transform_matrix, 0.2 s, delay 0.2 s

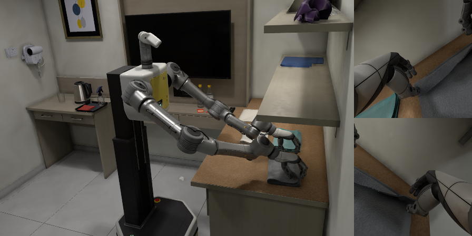R 880 -149 52, 32 5 -94, 94 13 33, 34, tips 14 26 134, 25 75 135, 7 75 135, -11 76 131. L 845 78 54, 33 2 -94, -94 -5 -33, 34, tips 14 -25 134, 25 -76 135, 6 -76 135, -11 -76 131. Base. Camera 884 -1544 887, -37 86 -36, 93 37 -7
right matrix: -0.134 0.937 0.324 0.880 0.991 0.125 0.048 -0.149 0.005 0.327 -0.945 0.052; gripper: 0.034; thumb: 0.014 0.026 0.134; index: 0.025 0.075 0.135; middle: 0.007 0.075 0.135; ring: -0.011 0.076 0.131
left matrix: 0.058 -0.941 0.332 0.845 -0.998 -0.055 0.020 0.078 0.000 -0.333 -0.943 0.054; gripper: 0.034; thumb: 0.014 -0.025 0.134; index: 0.025 -0.076 0.135; middle: 0.006 -0.076 0.135; ring: -0.011 -0.076 0.131
base: 0.000 0.000 0.000

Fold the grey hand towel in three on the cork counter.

right matrix: -0.135 0.927 0.350 0.884 0.991 0.124 0.052 -0.149 0.005 0.354 -0.935 0.066; gripper: 0.033
left matrix: 0.058 -0.934 0.353 0.849 -0.998 -0.055 0.019 0.081 0.002 -0.354 -0.935 0.068; gripper: 0.035; thumb: 0.015 -0.025 0.134; middle: 0.006 -0.075 0.135
